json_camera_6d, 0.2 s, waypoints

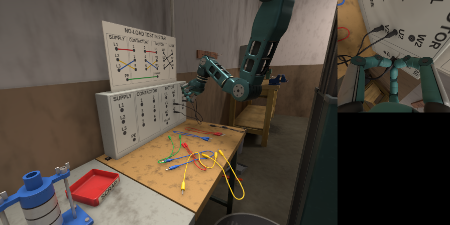R 109 -104 977, -43 38 82, -11 -92 37, 9, tips 0 -15 136, 9 5 135, -11 7 136. Base. Camera 381, -4 -96 -27
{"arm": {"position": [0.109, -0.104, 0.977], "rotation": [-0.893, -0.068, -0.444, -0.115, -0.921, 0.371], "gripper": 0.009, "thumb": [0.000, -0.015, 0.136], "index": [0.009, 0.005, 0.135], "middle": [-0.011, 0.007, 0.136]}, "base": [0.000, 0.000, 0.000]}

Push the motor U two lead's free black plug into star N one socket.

{"arm": {"position": [0.132, -0.125, 1.027], "rotation": [-0.957, 0.002, -0.290, -0.107, -0.932, 0.347], "gripper": 0.000, "thumb": [0.000, -0.009, 0.132], "index": [0.011, 0.004, 0.136], "middle": [-0.006, 0.001, 0.131]}, "base": [0.000, 0.000, 0.000]}
